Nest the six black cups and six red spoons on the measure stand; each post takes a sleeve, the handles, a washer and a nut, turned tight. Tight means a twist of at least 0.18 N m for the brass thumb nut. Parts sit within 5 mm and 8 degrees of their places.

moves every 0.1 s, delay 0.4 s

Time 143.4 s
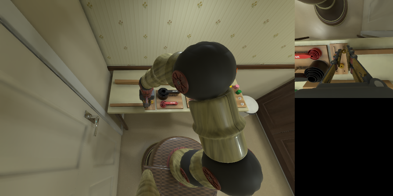C563 R499698340500600501400500498016e527545284

R545496521
R546499520
R546499519
R546499519
R546499520500500499500
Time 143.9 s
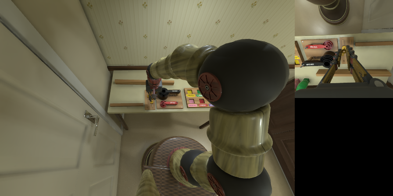C563 R509682346500600501400500498016e536538278

R546500521
R545500520
R542499519
R539499516
R532500512
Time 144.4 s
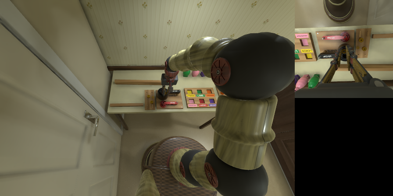C563 R534682357499600500400499498016e544540283

R525500510
R517499507
R512498505
hold
R503499500
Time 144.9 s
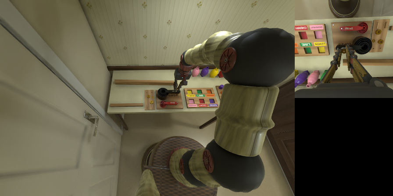C563 R554682366500600500400500498016e551542289

R501499499
hold
hold
hold
hold
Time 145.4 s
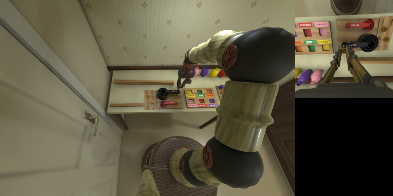C563 R560682369500600500400500498016e553543291

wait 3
R501502495
R501505491
R501507491
R501507494
R501507498
R501506499
R501503499
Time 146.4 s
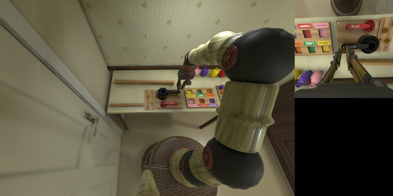C563 R560684367501600500400501498016e553543291

hold
hold
hold
R500501499
R500504499
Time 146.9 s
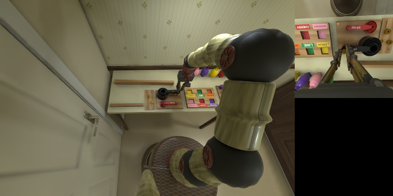C563 R560688366501600500400501498016e553545292

R501505499
R501504500
R501502499
R501500499500500501511
hold
hold
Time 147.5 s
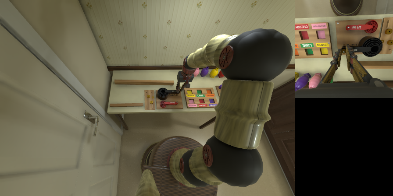C563 R560690366501600500400501498016e553545293

hold
hold
hold
hold
hold
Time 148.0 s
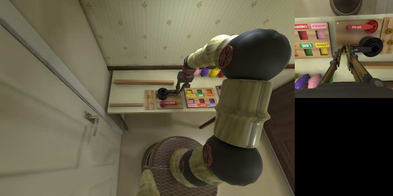C563 R560690367500600500400500498022e553546294

R498489499500500500510
R494480499500497500500
R478478498500490500500
R461484496500482500500
R445492496500475500500
R437497496500471500500
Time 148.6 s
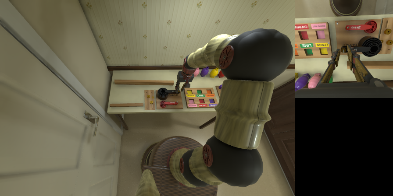C563 R559688366500600500400500498027e553545293

R434499496500469501500
R434499496500468501500
R435501496500469501500
R439505496500471501500
R454518496499478501500
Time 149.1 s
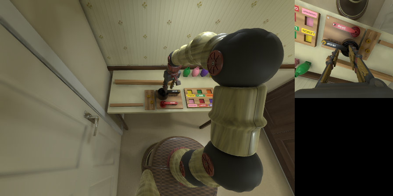C563 R534683365501600500409501459037e544542289

R471530497499486502500
R488534498500493502500
R498528499
R501519499
R501512498
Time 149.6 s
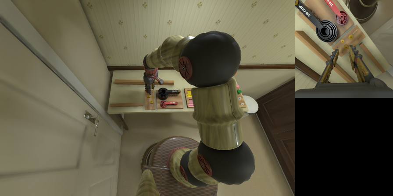C563 R504688364502600500438501421037e531545292

R501505499
R501501499
hold
hold
hold
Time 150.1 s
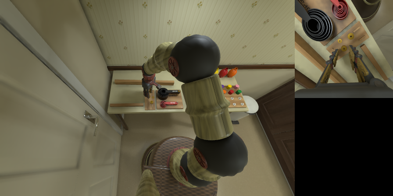C563 R502700364500600500442500419037e527552299

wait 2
R501504499
R501511499
R501514498
R501512498
R501509498
R501506498
R501503498
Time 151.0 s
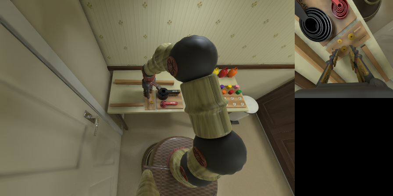C563 R502703364500600500441500419037e526554301

hold
hold
R501497499500500500479
hold
hold
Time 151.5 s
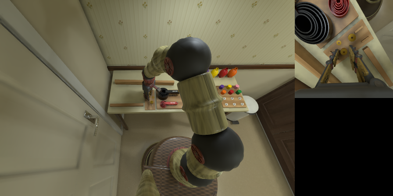C563 R502708363500600500441500419037e525556303

hold
hold
hold
hold
R500499499
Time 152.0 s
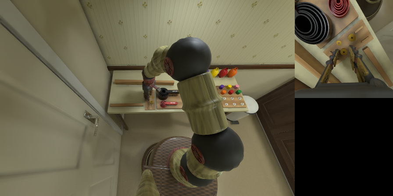C563 R502708363500600500441500419037e525556303

hold
hold
R501499499500500500490
hold
hold
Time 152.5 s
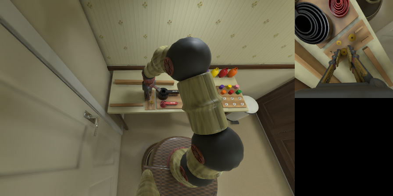C563 R502708363500600500441500419024e525556303

hold
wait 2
R501492499
R501484499
R500473499
R501464499
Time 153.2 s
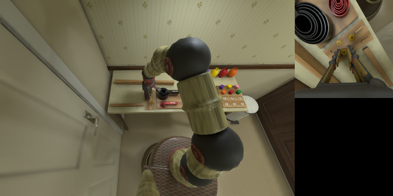C563 R502708364500600500441500419023e525556303

R503453500500499500500
R507448500500495500500
R523458499499483500500
R540474499499470500500
R551489499499463500500
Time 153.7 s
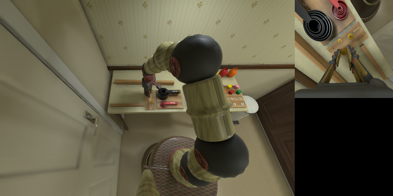C563 R502696363500600501442501419023e527551297

R553495500500461500500
R553499499500460500500
R552499499500460499500
R550500498500462499500
R547499499500465499500
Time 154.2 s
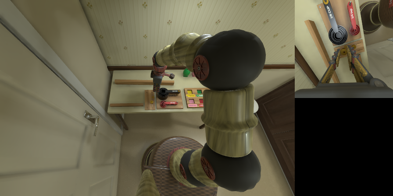C563 R519681364499600500482500402023e537542288

R542499499500469499500
R536499499500474499500
R528499498500479500500
R521499499500484500500
R515499499500488500500
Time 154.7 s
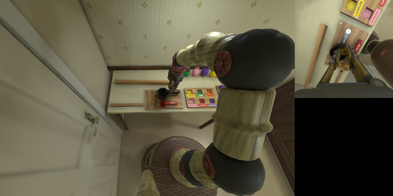C563 R544681364499600500548500412023e546541287

R511499499500492499500
R506498499
hold
R501498499
hold
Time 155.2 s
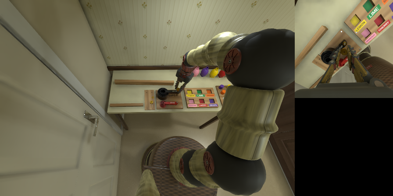C563 R556681363500600500573500432023e551541287

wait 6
R504500502
R506501505
R507503506
R506504505
R504504502
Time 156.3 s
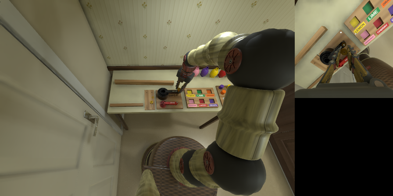C563 R557681364500600500574500433023e552541287

R502504500501500500500
R501504498
R501504498
R501502499
hold
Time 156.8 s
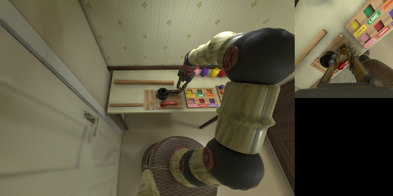C563 R560684366500600500574500433023e553543290

hold
hold
R501501499
R501504499
R501505499
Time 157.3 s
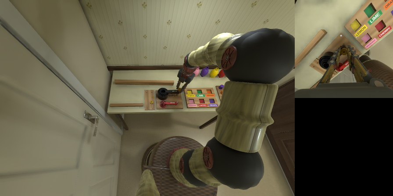C563 R560686366500600500574500433023e553544291

R501504499
R501502499
hold
hold
R501499499500513500505
R501499499500527500500
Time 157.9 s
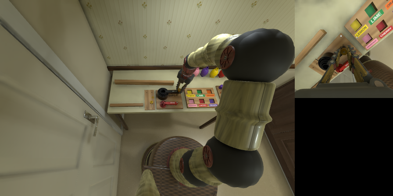C563 R560688366500600500574500433023e553545293

R501499499500541500500
R502499499500550500500
R502499499500555500500
R502499499500556499500
R502499498500556499500
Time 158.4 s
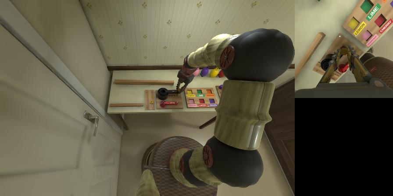C563 R560688367500600500565500424023e553545293

R502499498500556499500
R502499498500557500500
R502499498500557499500
R502499498500556499500
R501499498500556499500
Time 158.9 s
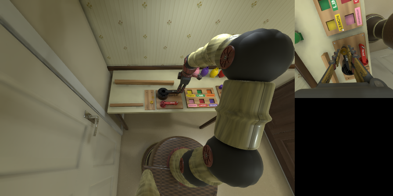C563 R560688366500600500468500405024e553545293

R501499498500556499500
R501499498500556499500
R501499498500556499500
R501499498500556499500
R501499498500556499500
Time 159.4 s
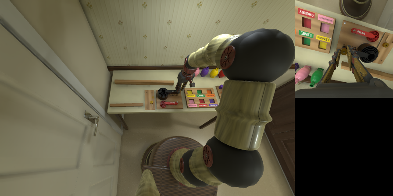C563 R560688366500600500402500479024e554545293

R501499498500557499500
R501499498500557499500
R501499498500556499500
R501499498500556499500
R501499498500556499500
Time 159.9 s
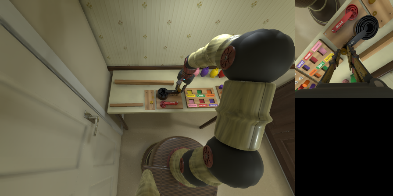C563 R560688366499600500431500572024e553545292

R501499498500556500500
R501499499500556500500
R501499499500556499500
R501499499500555499500
R501499499500547500500
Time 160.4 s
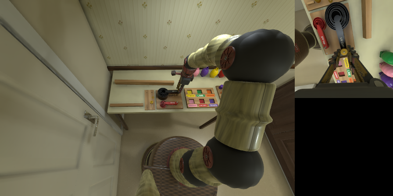C563 R560688366500600500526500596024e553545292

R501499499500536500500
R501499498500520499500
hold
hold
hold
